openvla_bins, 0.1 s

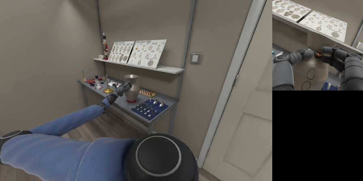R -79 -72 1003, 50 -57 65, 73 -12 -67, 21, tips 0 -22 159, 15 21 160, -15 21 160. Base. Head -72 22. Camera 1285, 0 -92 -38

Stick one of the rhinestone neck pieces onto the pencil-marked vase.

129 127 128 128 128 128 35 128 128 128 128 128 128 128 128 128 128 128 128 128 128
